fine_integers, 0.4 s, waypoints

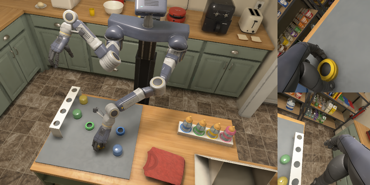R 400 -415 404, 0 0 -100, 91 -42 0, 96, tips 15 -12 123, 21 106 124, 4 106 125, -13 107 122, -28 104 102. L 654 -154 28, 0 0 -100, -94 34 1, 61, tips 16 -8 125, 23 -83 125, 6 -85 125, -10 -41 66, -22 -39 59. Base. Camera 1198 104 1113, -68 -7 -73, -17 98 7
40008,-41548,40439,-26492,-16835,-73,9600,1496,-1204,12306,2110,10567,12423,396,10634,12532,-1254,10670,12162,-2814,10437,10222,65408,-15419,2753,18017,-25728,-90,6117,1553,-796,12453,2334,-8334,12515,581,-8490,12496,-957,-4077,6584,-2169,-3936,5950,0,0,0

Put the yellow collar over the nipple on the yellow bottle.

40000,-41489,40456,-26430,-16961,-53,9600,1492,-1200,12307,2112,10562,12425,393,10631,12533,-1256,10666,12164,-2815,10434,10224,65510,-15342,2205,17889,-25888,-5,5069,1486,-1094,12452,2386,-7808,12518,631,-7700,12496,-957,-4076,6592,-2157,-3937,5959,-18,34,8
